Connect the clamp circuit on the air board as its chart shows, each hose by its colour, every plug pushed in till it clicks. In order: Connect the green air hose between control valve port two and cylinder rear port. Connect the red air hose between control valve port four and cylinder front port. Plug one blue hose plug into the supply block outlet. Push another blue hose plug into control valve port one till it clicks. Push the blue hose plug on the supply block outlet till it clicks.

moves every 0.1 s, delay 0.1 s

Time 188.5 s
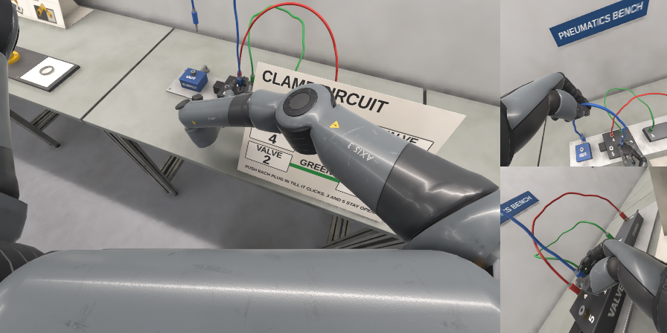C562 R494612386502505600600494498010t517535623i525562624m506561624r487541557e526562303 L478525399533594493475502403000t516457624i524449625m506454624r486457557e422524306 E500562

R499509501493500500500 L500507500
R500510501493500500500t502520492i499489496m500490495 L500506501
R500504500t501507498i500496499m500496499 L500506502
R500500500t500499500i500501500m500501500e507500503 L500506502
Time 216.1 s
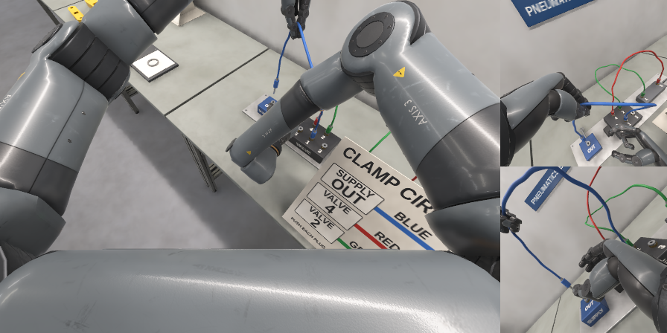C562 R525612362485504599599495515038t517520623i526574625m506574625r487540567e548540313 L530566374519594472413502450000t516457624i524449625m506454624r486457557e442545312 E500562

hold
hold
hold
hold
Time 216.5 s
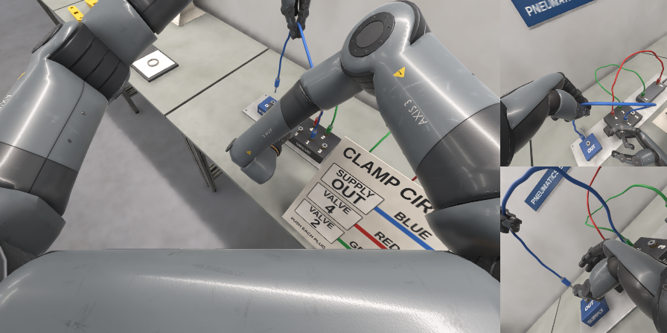C562 R525612362485504599599495515038t517520623i526574625m506574625r487540567e548540313 L530566374519594472413502450000t516457624i524449625m506454624r486457557e442545312 E500562

hold
hold
hold
hold
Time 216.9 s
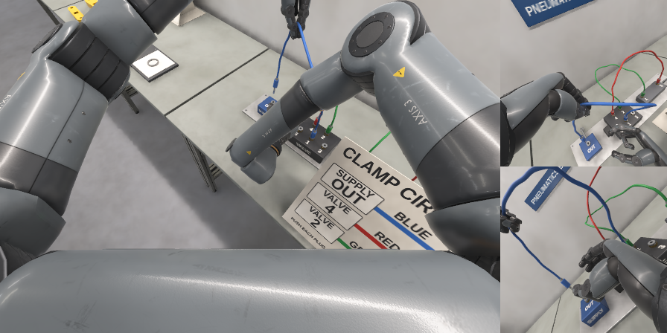C562 R525612362485504599599495515038t517520623i526574625m506574625r487540567e548540313 L530566374519594472413502450000t516457624i524449625m506454624r486457557e442545312 E500562

hold
hold
hold
hold
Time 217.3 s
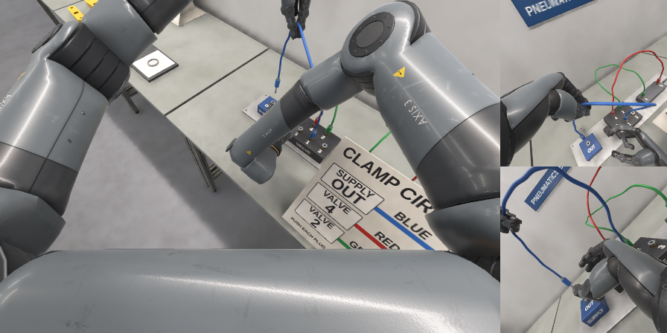C562 R525612362485504599599495515038t517520623i526574625m506574625r487540567e548540313 L530566374519594472413502450000t516457624i524449625m506454624r486457557e442545312 E500562

hold
hold
hold
hold
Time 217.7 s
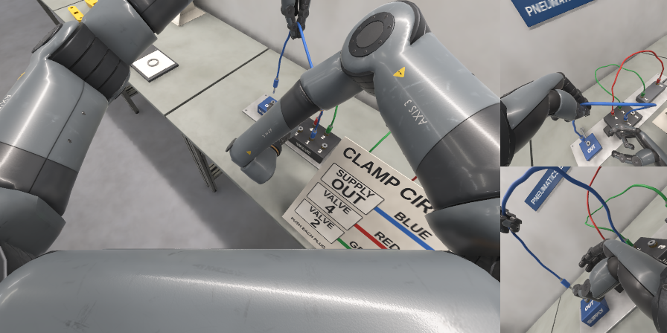C562 R525612362485504599599495515038t517520623i526574625m506574625r487540567e548540313 L530566374519594472413502450000t516457624i524449625m506454624r486457557e442545312 E500562

hold
hold
hold
hold
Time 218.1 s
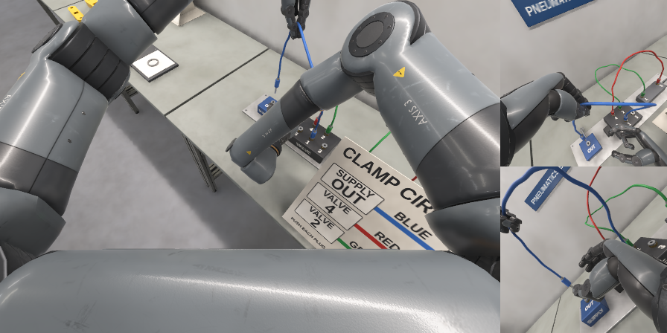C562 R525612362485504599599495515038t517520623i526574625m506574625r487540567e548540313 L530566374519594472413502450000t516457624i524449625m506454624r486457557e442545312 E500562

hold
hold
hold
hold
